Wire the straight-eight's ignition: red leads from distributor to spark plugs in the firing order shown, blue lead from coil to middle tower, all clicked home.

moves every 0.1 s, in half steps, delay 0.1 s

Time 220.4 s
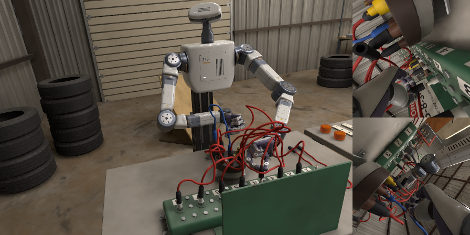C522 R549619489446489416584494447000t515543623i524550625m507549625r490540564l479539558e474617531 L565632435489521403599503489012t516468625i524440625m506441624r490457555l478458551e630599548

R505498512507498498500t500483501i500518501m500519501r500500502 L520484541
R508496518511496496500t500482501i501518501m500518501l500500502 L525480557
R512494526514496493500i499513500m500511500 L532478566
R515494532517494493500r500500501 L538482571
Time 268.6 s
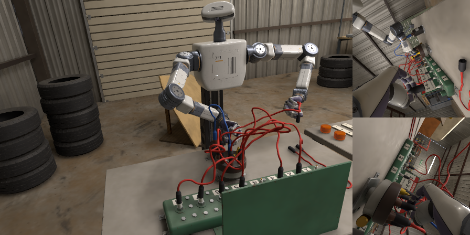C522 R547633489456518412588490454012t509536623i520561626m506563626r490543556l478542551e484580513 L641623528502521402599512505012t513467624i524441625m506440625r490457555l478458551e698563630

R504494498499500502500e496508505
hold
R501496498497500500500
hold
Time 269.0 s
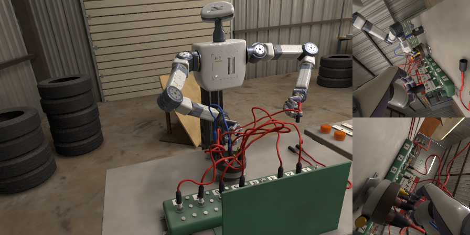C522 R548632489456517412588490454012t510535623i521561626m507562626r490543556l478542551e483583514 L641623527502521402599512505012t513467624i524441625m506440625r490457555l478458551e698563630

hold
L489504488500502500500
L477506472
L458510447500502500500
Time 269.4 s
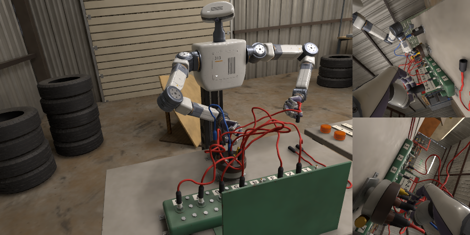C522 R548632489456517412588490454012t510535623i521561626m507562626r490543556l478542551e483583514 L640623527502521402599512505012t513467624i524441625m506440625r490457555l478458551e698564630

L447516430500502500500
L437518418500504500500
L434518415500504500500
L431518415500504500500
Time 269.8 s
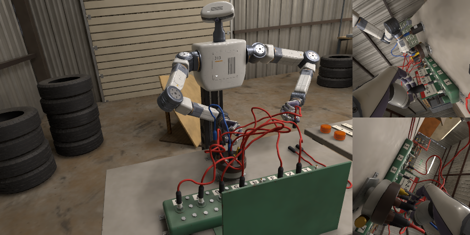C522 R548632489456517412588490454012t510535623i521560626m507562626r490543556l478542551e483583514 L630626515500521402599512503012t513467624i524441625m506440625r490457555l478458551e696576620

L432518416500504500500
L431518415500504500500
L434516415500504500500
Rt509542476i498474488 L434514418500504500500
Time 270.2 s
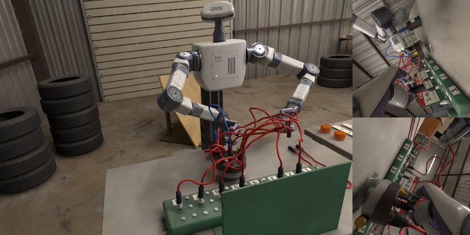C522 R548632489456517412588490454012t510535623i521560626m507562626r490543556l478542551e483583514 L617629499498521402599512500012t513467624i524441625m506440625r490457555l478458551e690592606

L436510422
L434508426500502500500
L436504428500502500500
L438500432500502500500
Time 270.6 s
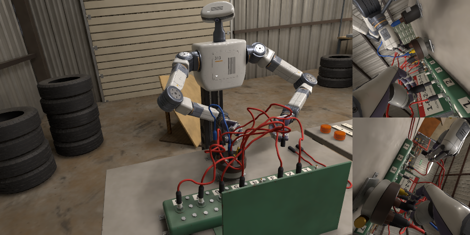C522 R548632489456517412588490454011t510535623i523560626m507562626r490543556l478542551e483583514 L602632482495521402599512498012t513467624i524441625m506440625r490457555l478458551e677605589

L438498432500502500500
L438496434500502500500
L438496434500502500500
L438496434
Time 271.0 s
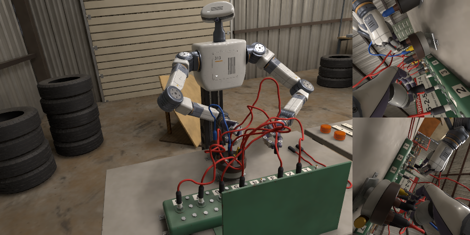C522 R548632489456517412588490454011t510535623i523560626m507562626r490543556l478542551e483583514 L591631471494521402599511496012t513467624i524441625m506440625r490457555l478458551e669608579

L439496436500502500500
L442494438
L447492440500502500500
L451492444
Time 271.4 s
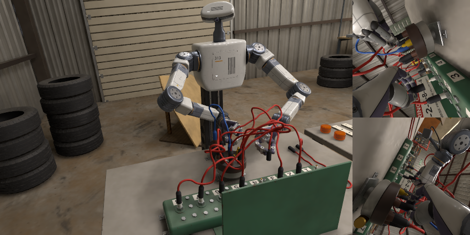C522 R548632489456517412588490454011t510535623i523560626m507562626r490543556l478542551e483583514 L579630458493521402599511495012t514467624i524440625m506440625r490457555l478458551e658607566

L460490446e462454434
L464492450t503475490m500512494e464452439
L469490451e462452443
L470492458e460464454
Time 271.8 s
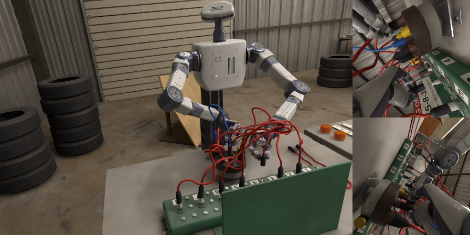C522 R548632489456517412588490454011t510535623i523560626m507562626r490543556l478542551e483582514 L571629448493521402599512495012t515467624i524440625m506440625r490457555l478458551e650600554

L477492466t503473490m499512495e467470465
L486494480e479482479
Le491492492
Le498500499
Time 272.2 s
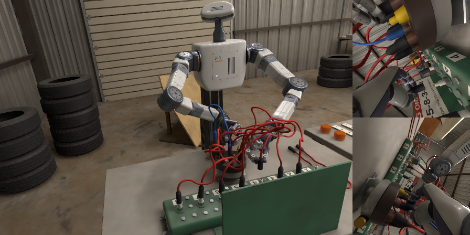C522 R548632489456517412588490454011t510535623i523560626m507562626r490543556l478542551e483583514 L565627441493521402599512495012t514467625i524440625m506440625r490457555l478458551e643594547

L502500501
hold
L500502494501502498500
Rt510542475 L499504483503502497500
